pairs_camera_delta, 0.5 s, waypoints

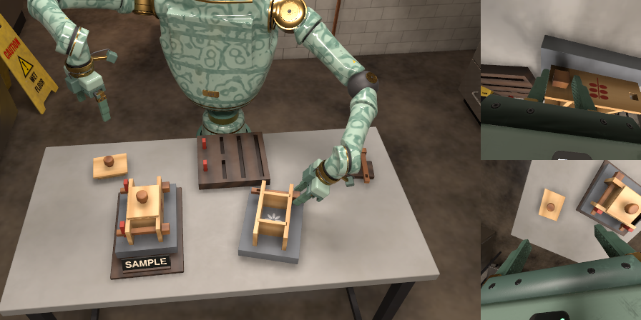R -408 -149 1220, 0 68 74, 73 51 -46, 110. L 172 105 1309, -52 51 69, -17 72 -67, 40. Base. Camera 1968, 0 -68 -74

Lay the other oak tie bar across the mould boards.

R: position x=+0 y=+0 z=+0 | L: position x=+3 y=-15 z=-12 rotation rx=+0.0 ry=-0.9 rz=-0.9 | base forward=+0 left=+0 turn_left=+0.0
